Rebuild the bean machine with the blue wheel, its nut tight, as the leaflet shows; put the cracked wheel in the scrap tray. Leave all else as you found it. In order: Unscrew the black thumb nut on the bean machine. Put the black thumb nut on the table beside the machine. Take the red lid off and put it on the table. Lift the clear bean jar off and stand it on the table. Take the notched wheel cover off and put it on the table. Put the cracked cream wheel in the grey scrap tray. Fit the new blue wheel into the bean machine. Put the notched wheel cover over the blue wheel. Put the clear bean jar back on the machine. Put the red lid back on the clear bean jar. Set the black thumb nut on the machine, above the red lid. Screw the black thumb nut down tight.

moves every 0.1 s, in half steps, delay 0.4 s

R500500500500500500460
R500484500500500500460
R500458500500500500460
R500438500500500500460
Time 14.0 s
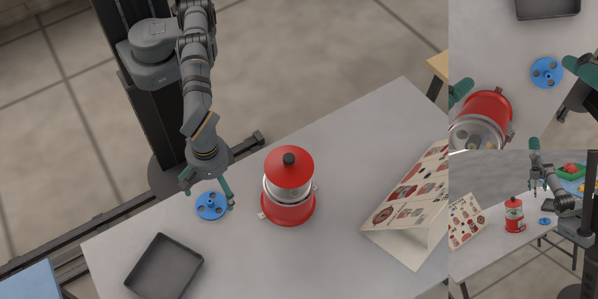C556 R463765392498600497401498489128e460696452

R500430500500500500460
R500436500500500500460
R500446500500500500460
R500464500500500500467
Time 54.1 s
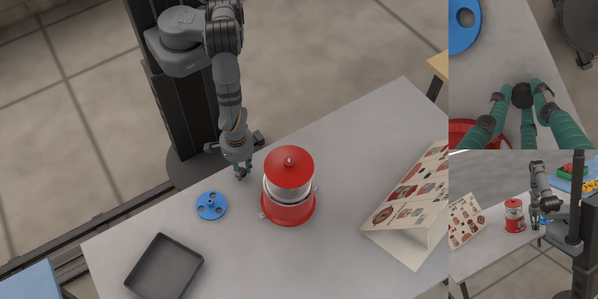C556 R479818436501600500432501573031e478688454

R500506500
R500504500500500500513
hold
hold
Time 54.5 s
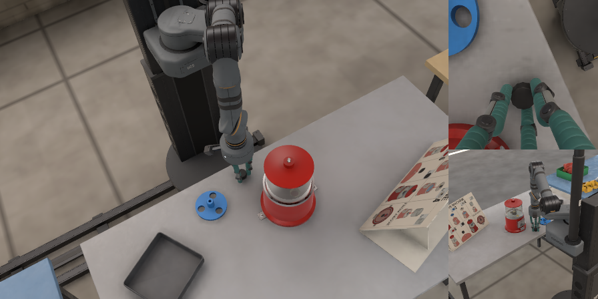C556 R479821435501600500432500573031e478691453

hold
hold
hold
hold
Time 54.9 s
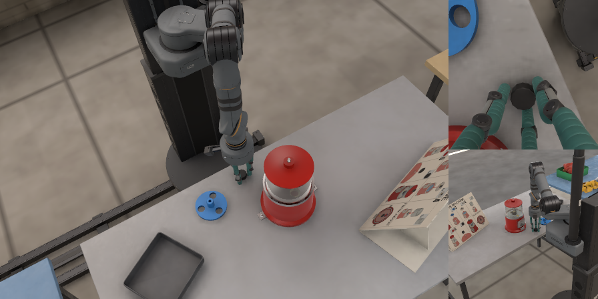C556 R479822435501600500432500573041e478692452

hold
Re497492475
Re498492463
hold
R500500500500500500506e500498486
R501474503e498474492
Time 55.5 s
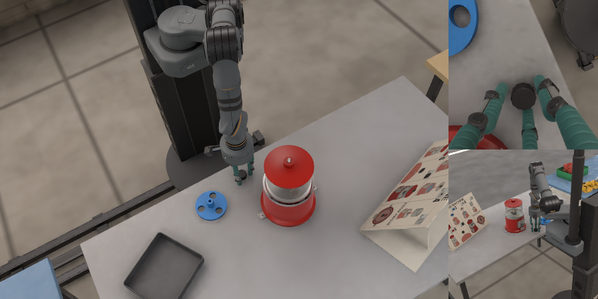C556 R479822435501600500432501573044e478692452

R502434497498498499500e495434511
R510406492494496498500e499412542
R517394489488492497500
R524392489484488495500
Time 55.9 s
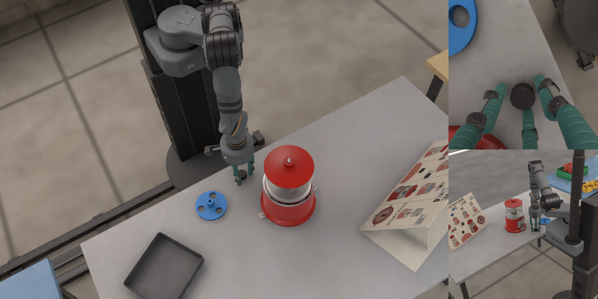C556 R479822436500600500432500573048e478690446

R529392485483486494500
R531394482480486494500
R531394482477486495500
R533392483476484496500
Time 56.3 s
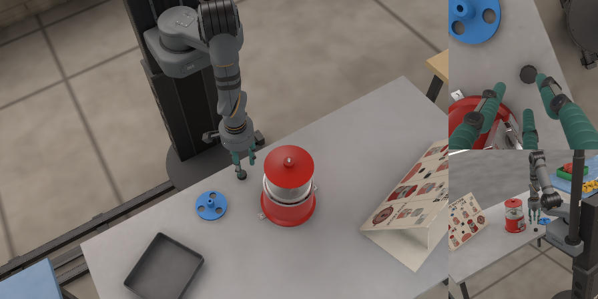C556 R481804434502600494430505571050e478674455

R535392480475484498500
R545402472466478497500
R562418464453472498500
R572438456444468502500
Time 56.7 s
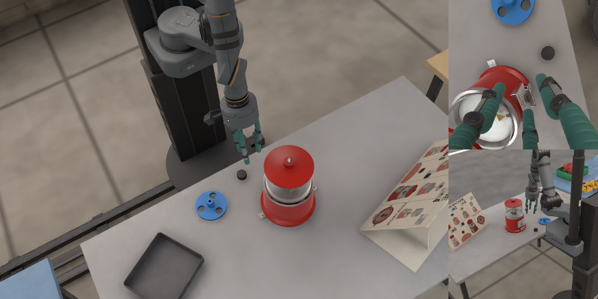C556 R487780430507597479423519561050e477658477

R578454453438468503500
R574466460443474504500
R557476470455480504500e543516499
R534486481471488505500
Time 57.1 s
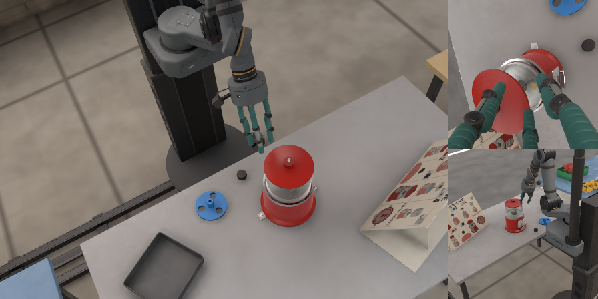C556 R499757423515586451414536536050e476652498

R512494493
hold
hold
R501504498
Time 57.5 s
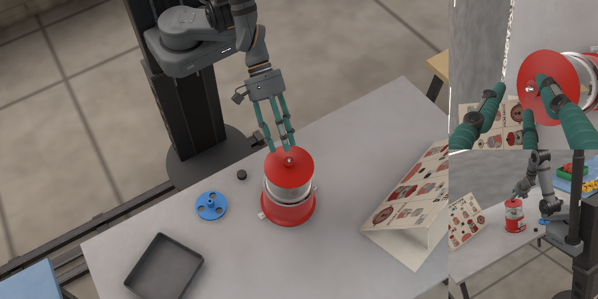C556 R513751416524564427409540505050e484654501

R508524484
R512544467e522534452
R509548468e519538455
R505536484e512528470
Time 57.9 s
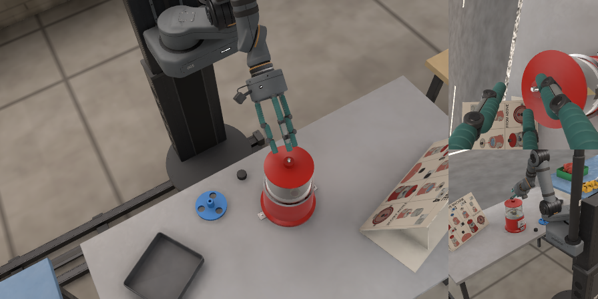C556 R513750415524562425408540503050e485655501

R502518497
hold
hold
R500500500500500500473
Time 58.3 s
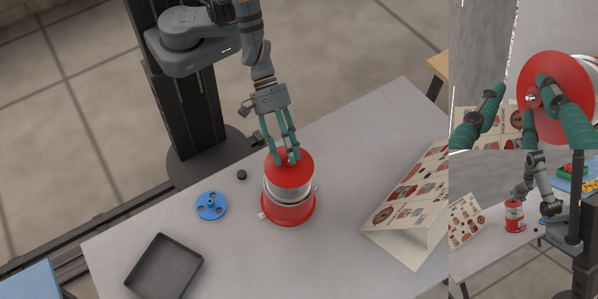C556 R515759409524562425408540503050e489661492

hold
hold
hold
hold
hold
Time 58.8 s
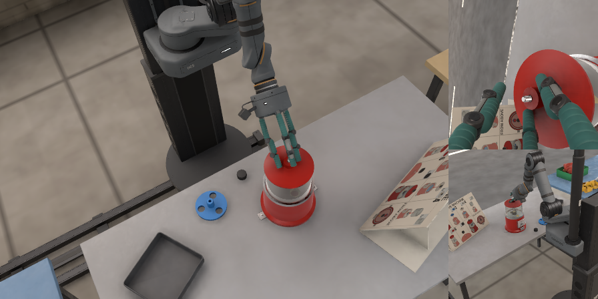C556 R516760409524562425408540503050e490663491

hold
hold
hold
hold
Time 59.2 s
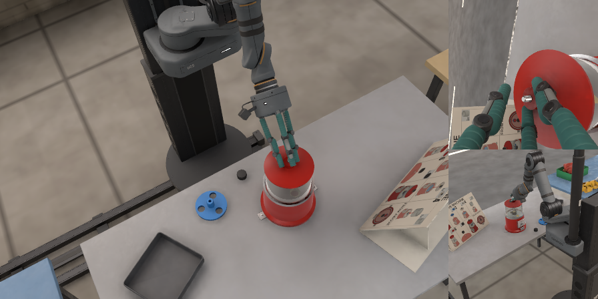C556 R516760409524562425408540503035e490663491

R500460500
R502420501
R516404515500496500500
R536418533500492500500
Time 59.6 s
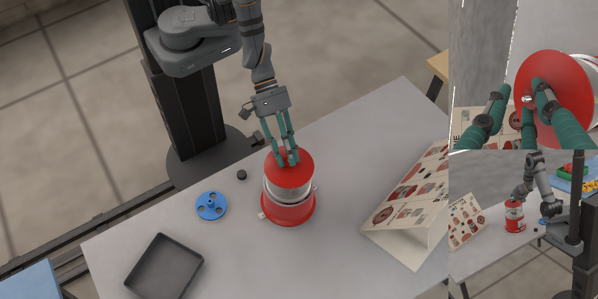C556 R516760409524562425408540503035e490663491

R559462552501488503500
R578504567502482501500
R580530571502482501500
R579542570503482502500
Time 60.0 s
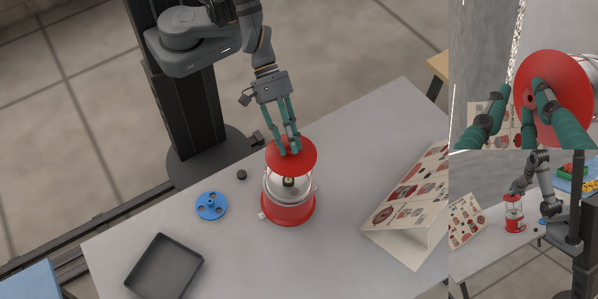C556 R517747410525562426408540502035e486656501

R575548568503482502500
R572550568503482499500
R572552568503482499500
R574552567502482501500
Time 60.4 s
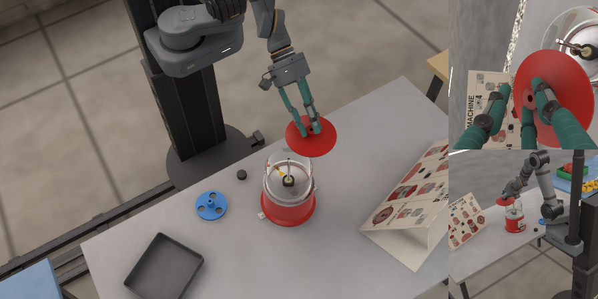C556 R532745424532564430408538493035e489655511

R574552567502482501500
R572554568503482499500
R571554567501482498500
R572552566500482500500
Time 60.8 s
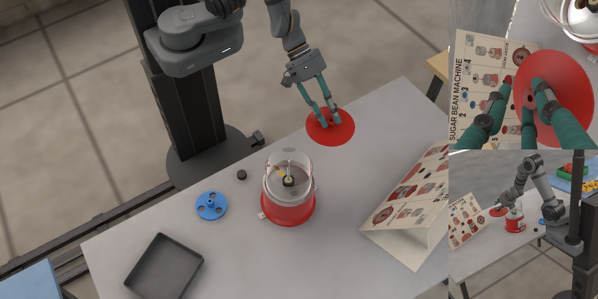C556 R548757439540565436409538481035e498659511

R574550567500482500500
R571552567501484498500
R571552567499484497500
R571552567499482497500
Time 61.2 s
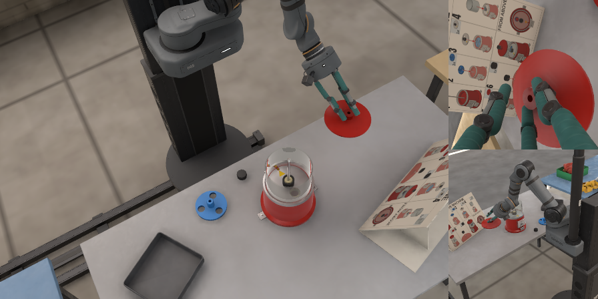C556 R567770455549566443413538468035e510667512

R571552567499482497500e544556528
R571552567498482496500
R570552565497484498500
R570552565497484498500
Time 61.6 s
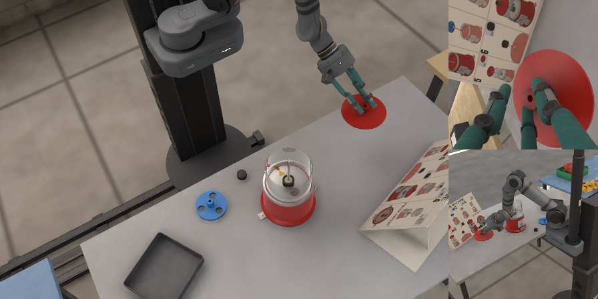C556 R583782470557565449418538457035e522677516

R560558555498486496500
R544564543499488497500
R525558524501492498500
R510546507
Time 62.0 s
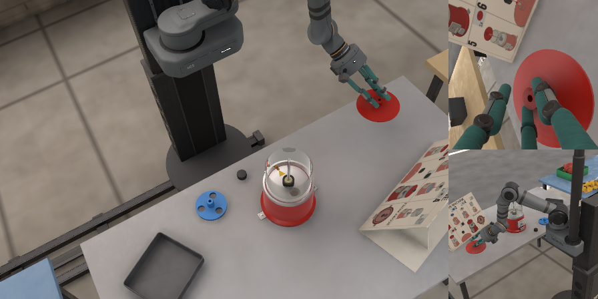C556 R599794484564563456425539447035e533690523

R501524498
hold
hold
hold
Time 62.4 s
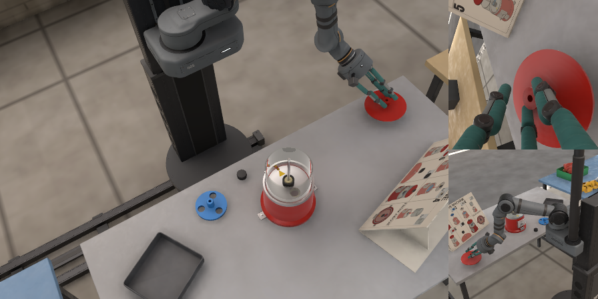C556 R608808492568561460430540441035e540705527

R500510500
R500520500498500499500
R497520501
R499512502
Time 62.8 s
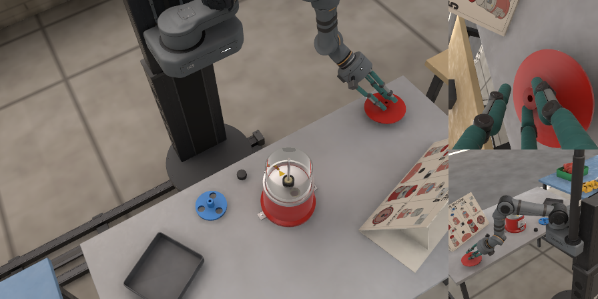C556 R608809492568562460430540441035e541708527

R500508500
R500504500500500500512
hold
R498502499
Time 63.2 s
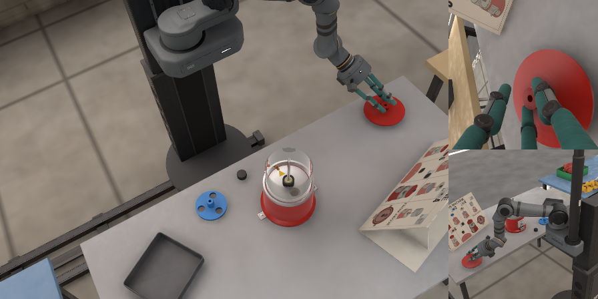C556 R607813492568561460430540441035e542711527

hold
hold
hold
hold
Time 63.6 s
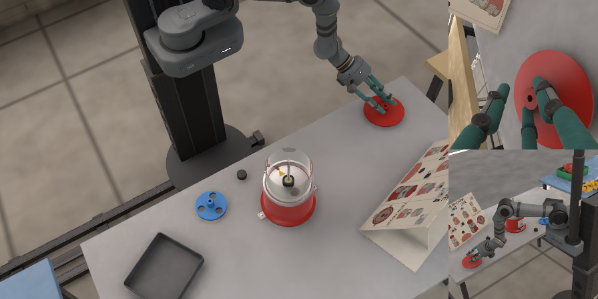C556 R608814492568561460430540441042e542712527

hold
R497464498
R488428492499500502497
R469420475497502505497
R448432459494502506500
R433444445494502506500e457442467
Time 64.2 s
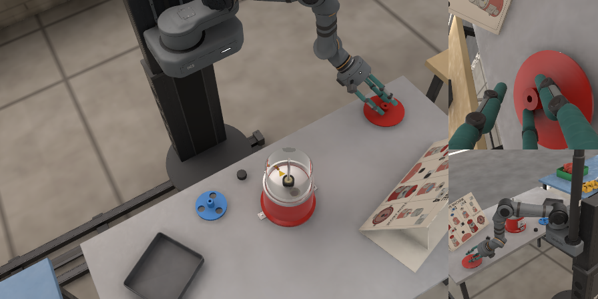C556 R607814492568561460430540441047e542712526

R428454439493502507500
R423458438493504507500
R424460437491504506500
R426462438491504506500
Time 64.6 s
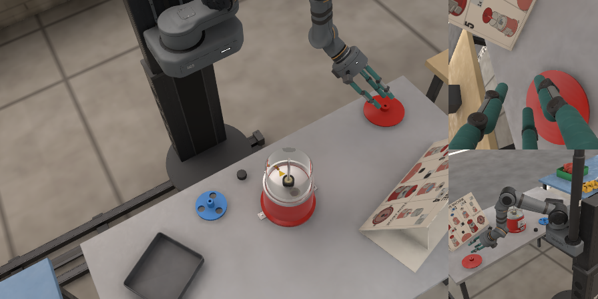C556 R599797486566562457428536440044e537697524

R423460438493504507500
R423460438493502507500
R423460438492504509500
R426460438490504508500
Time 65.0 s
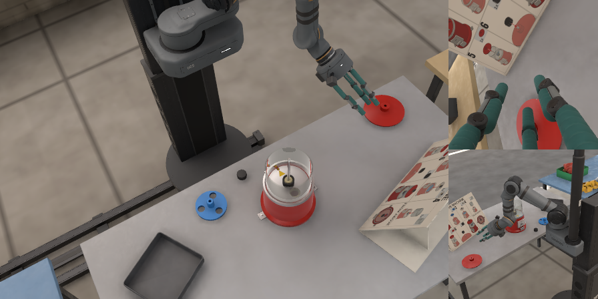C556 R582788472562562452425528440044e527685515

R427460440491502506500e437468480
R427460440493502507500e426470497
R424458441493504507500e429472506
R425460439493504507500e434476507
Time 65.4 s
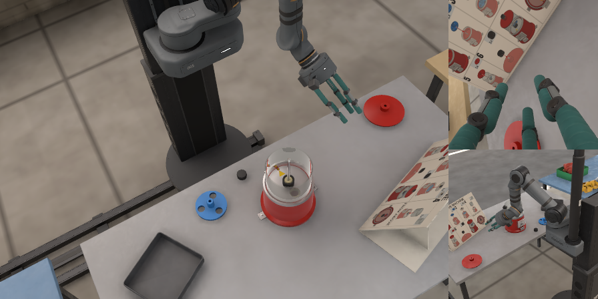C556 R567780461558563448423521440044e516676507

R425460439491504506500e442476501
R423462438493504507500e448480500
R426460438493504507500e453480496
R430464443493504507500
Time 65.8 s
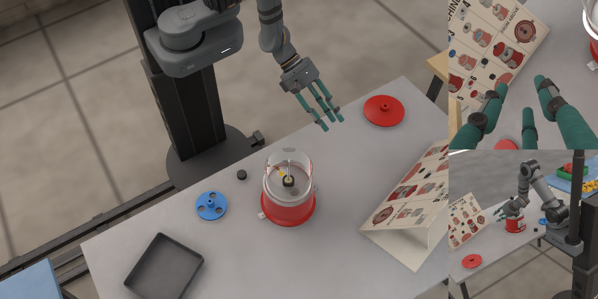C556 R549770446553563443421513441044e501669505

R437470450493504507500
R451478458494502506500
R466484471496502502500
R481492485
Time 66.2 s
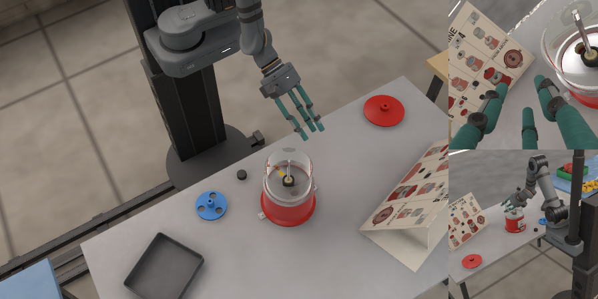C556 R532761433548562438419505442044e489664505

hold
hold
hold
hold
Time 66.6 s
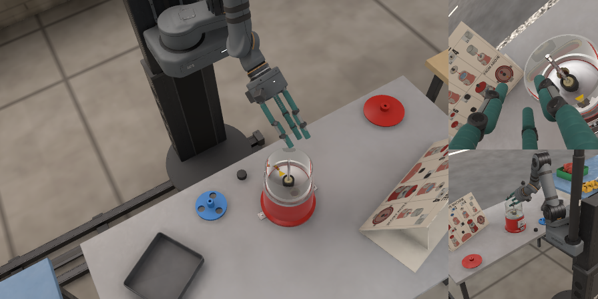C556 R522757425545561435418500443044e483661503

R521526490
R539554480
R538568475499500502500
R527568477
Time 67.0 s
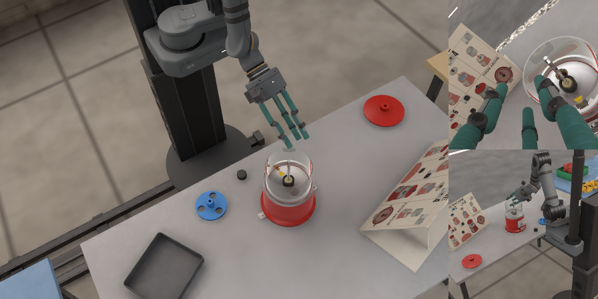C556 R522757425545561435418500443044e483661502

R516554482
R510538488
R504522493
hold
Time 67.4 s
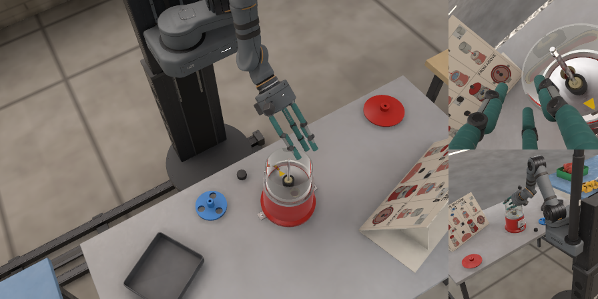C556 R528768420545561435418500443044e488668495

hold
R499500502500500500460
R500500500500500500460
R500500500500500500460
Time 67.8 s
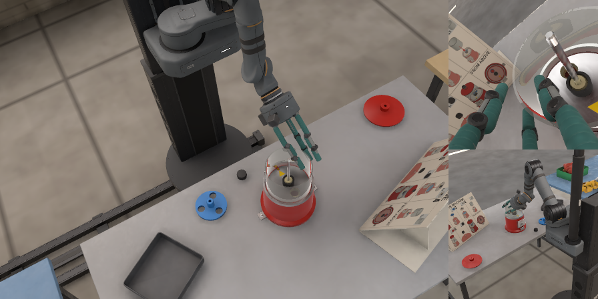C556 R530775418545561435418500443044e491676488

R500500500500500500463
hold
hold
hold
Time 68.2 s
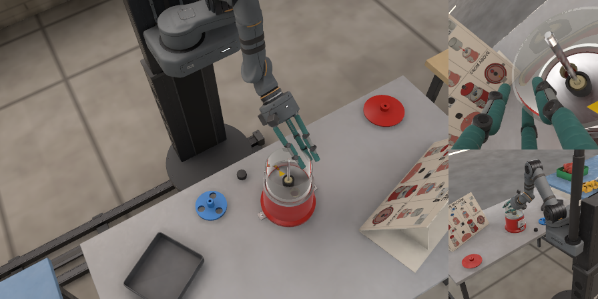C556 R530775418545561435418500443033e491676488

hold
hold
hold
hold
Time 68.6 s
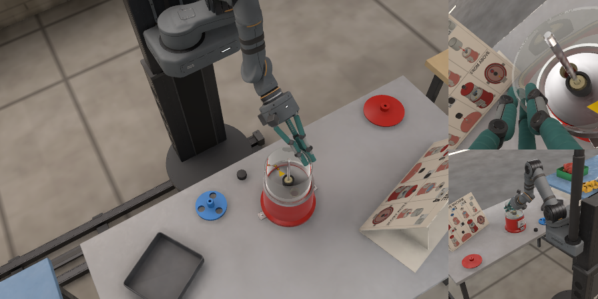C556 R530775418545561435418500443012e491676488

hold
R500458500
R501416498
R500392500
R502386501
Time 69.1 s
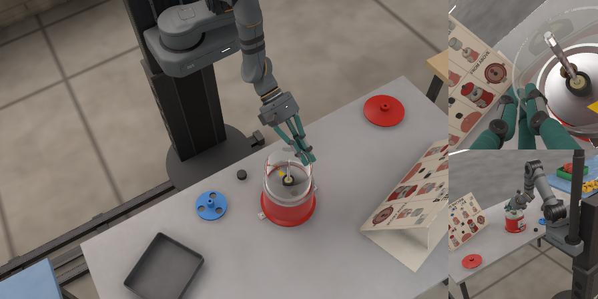C556 R530775418545561435418500443011e491676488

R503386502500498500500
R509392504
R536418521500492500500
R567448541499486502500
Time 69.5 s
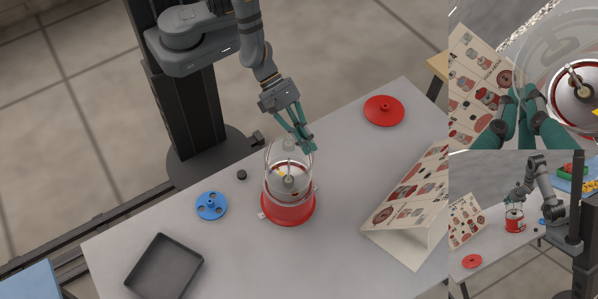C556 R530757418545561435417500444011e489665496

R588480552499484502500
R596506558500482500500
R588536555500482500500
R578558548500484500500
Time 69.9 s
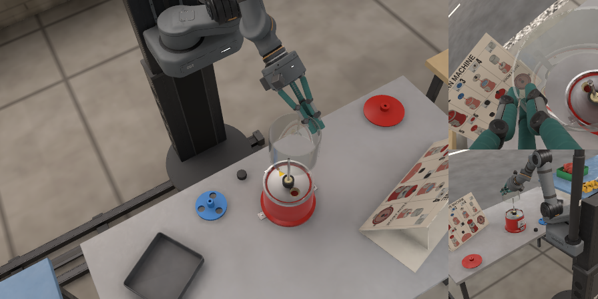C556 R534739421546562437419500441011e485654509

R573570545500486500500
R570574546500488500500
R569576545500488500500
R567576544499486502500
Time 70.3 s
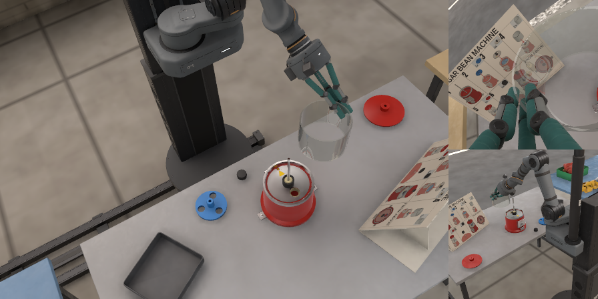C556 R556742434554563444428500431011e490656513

R569576545498486499500
R570576543498488499500e547564502
R570576543498488499500e550568499
R569576545498486499500e548568500
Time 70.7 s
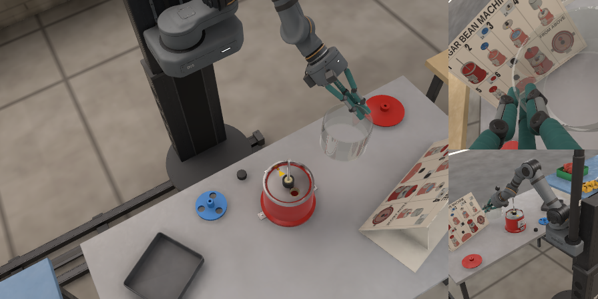C556 R570756442559563449434500425011e501667512

R568576542498486499500
R567576541498488499500
R556576534497490498500
R542578527498492499500
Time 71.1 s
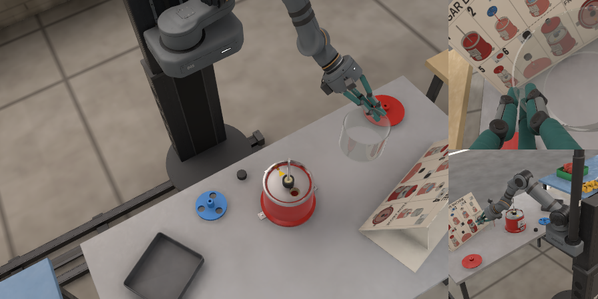C556 R587775453564563456443500418011e512681511

R523566515498494499500
R507550504
R498526499
R498506499
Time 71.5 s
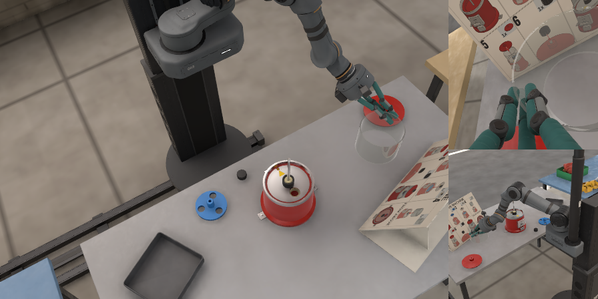C556 R600790461568562460450500414011e523696511

hold
hold
R498510499
R498520499
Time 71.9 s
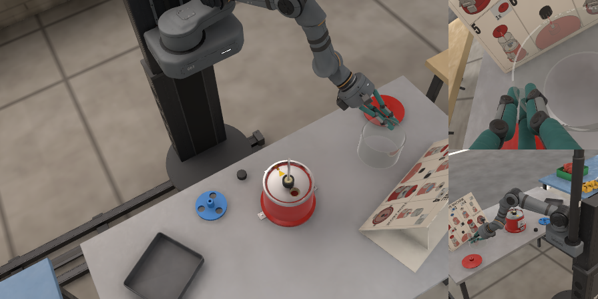C556 R603802463570561462452500412011e527706510

R500520500
R500514500
R500508500
R500506500500500500520
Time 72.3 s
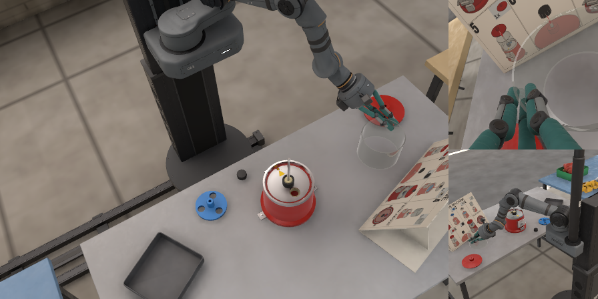C556 R603803463569561462452500412011e527707509

hold
R499506502
hold
hold
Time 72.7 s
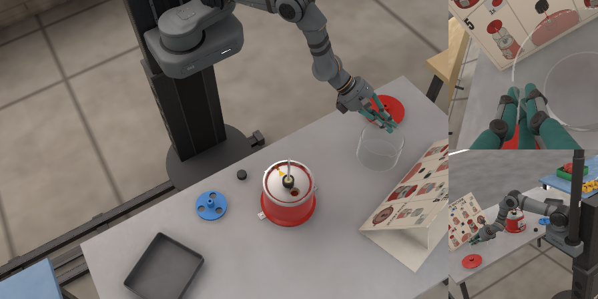C556 R603806463569561462452500412011e528710509

hold
hold
hold
R500460500500500500525
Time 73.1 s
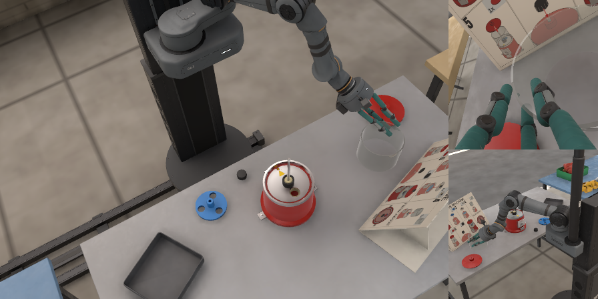C556 R603807463569561462452500412031e528710509

R498422499502502501500
R485406490510508499500
R470412480522516500500
R447430464536528500500
R428448453548538500500
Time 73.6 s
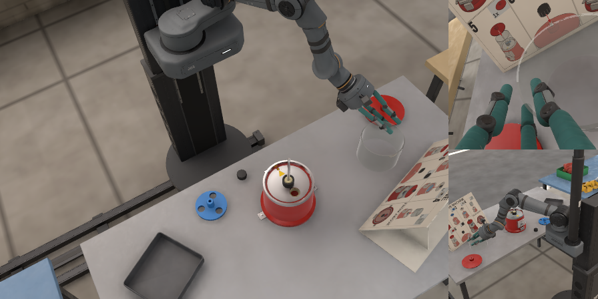C556 R603801463569561462452500412033e527708509

R418460447553546499500
R418464447550548499500
R435474458538538501500
R454482472525526502500
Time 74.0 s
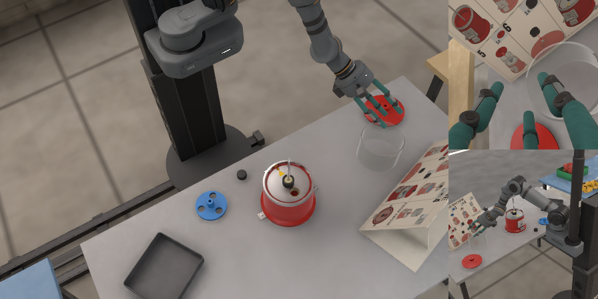C556 R594783458564568464439517423056e521688508

R465486480519520503500
R468486479519520503500
R466488478519520500500
R473492483516516501500
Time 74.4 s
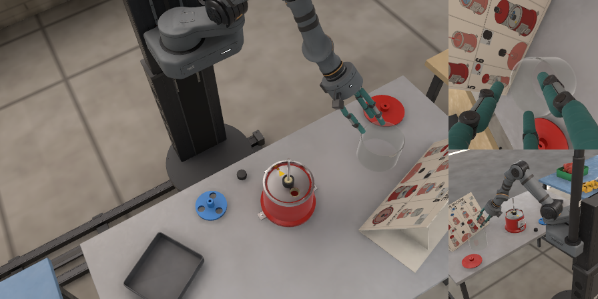C556 R579776448554578469419537454056e514672496

R483496489511510502500
R487496491507508500500
R490494486504508498500e472498470
R492490476501508498500e465506463
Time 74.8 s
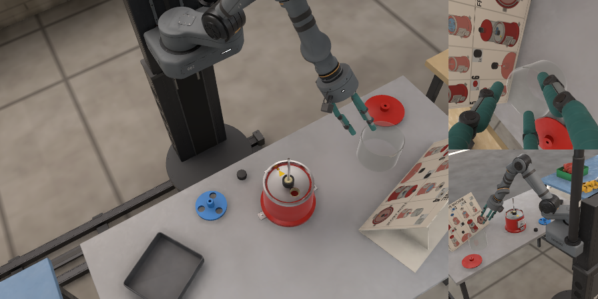C556 R572773444548583473413541472056e508666488

R489494481504508500500e459512464
R481500507511506502500e455514473
R483500520511504502500e464508486
R485496512509506501500e478502493
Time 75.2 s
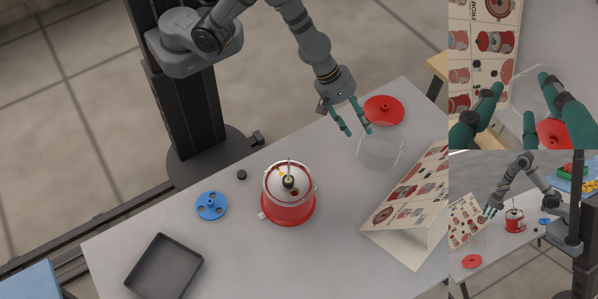C556 R570771440546584472411542480056e502665481

R490496501507506500500
R489498495507506500500
R488496492507508500500
R488494492506508502500
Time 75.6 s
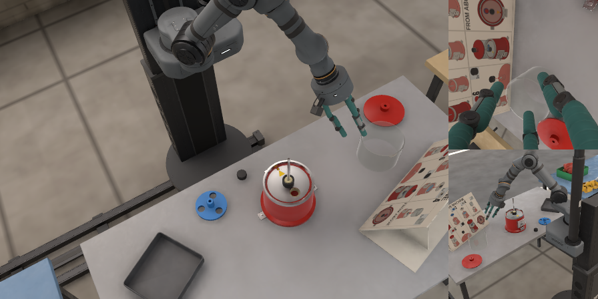C556 R566770440544586474410542488056e494667475

R482490491509512501500
R455480473521532504500
R428468456531552508500
R416460450534560510500
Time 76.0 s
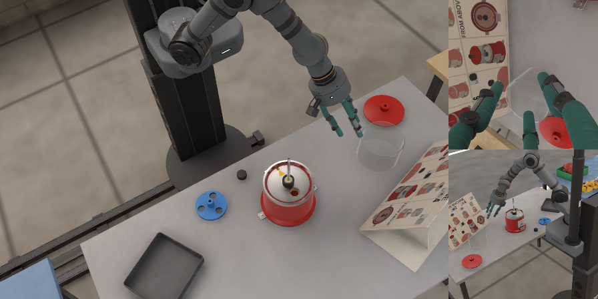C556 R563769438542588476409542496056e491667474

R414460449533562512500
R417460448529564514500
R417462448526566515500
R415464447522566517500
